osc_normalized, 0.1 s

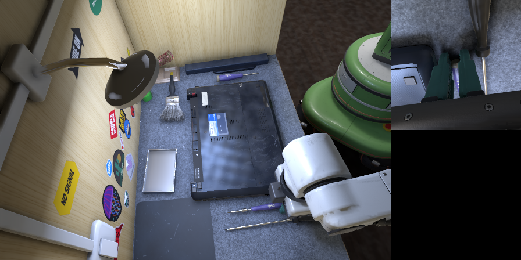R 875 -45 763, 0 0 -100, 68 73 0, 14. Camera 1089 -46 1353, -34 -42 -84, -65 75 -11

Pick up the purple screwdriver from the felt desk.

[0.000, 0.000, 0.000, 0.000, 0.000, 0.000, 0.76]
